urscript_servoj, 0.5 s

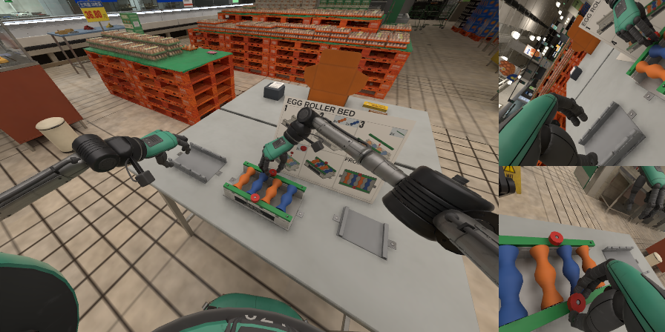R joints 70 14 -65 51 97 -82 -80, 538 -15 80, -1 -1 -100, -34 94 -1, 24, tips 15 26 125, 24 65 126, 6 65 126, -10 40 66, -21 39 59. L joints -15 69 11 128 50 -40 3, 476 299 173, 41 7 -91, -80 51 -32, 49, tips 15 -15 124, 24 -78 125, 6 -79 125, -10 -41 66, -21 -39 60. Torso joints 304. Base. Camera 112 12 540, 69 10 -72, 13 -99 -1
servoj([1.2149, 0.2370, -1.1409, 0.8944, 1.6852, -1.4243, -1.3962]) # right
rq_move(191) # right
set_thumb([0.015, 0.026, 0.125]) # right
set_index([0.024, 0.065, 0.126]) # right
set_middle([0.006, 0.065, 0.126]) # right
set_ring([-0.010, 0.040, 0.066]) # right
set_little([-0.021, 0.039, 0.059]) # right
servoj([-0.2622, 1.1988, 0.1978, 2.2288, 0.8771, -0.7016, 0.0606]) # left
rq_move(126) # left
set_thumb([0.015, -0.015, 0.124]) # left
set_index([0.024, -0.078, 0.125]) # left
set_middle([0.006, -0.079, 0.125]) # left
set_ring([-0.010, -0.041, 0.066]) # left
set_little([-0.021, -0.039, 0.060]) # left
set_torso([0.304])
set_base([0.000, 0.000, 0.0000])

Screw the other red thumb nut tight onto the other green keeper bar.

servoj([1.1058, 0.5043, -1.1885, 1.4173, 1.3304, -0.9997, -0.3847]) # right
rq_move(239) # right
set_thumb([0.018, 0.057, 0.114]) # right
set_index([0.022, 0.051, 0.121]) # right
set_middle([0.006, 0.051, 0.120]) # right
set_ring([-0.010, 0.040, 0.061]) # right
set_little([-0.020, 0.040, 0.056]) # right
servoj([-0.2580, 1.1992, 0.1880, 2.2237, 0.8747, -0.6970, 0.0607]) # left
rq_move(125) # left
set_index([0.024, -0.077, 0.125]) # left
set_little([-0.021, -0.039, 0.059]) # left
set_torso([0.305])
set_base([0.000, 0.000, -0.0001])
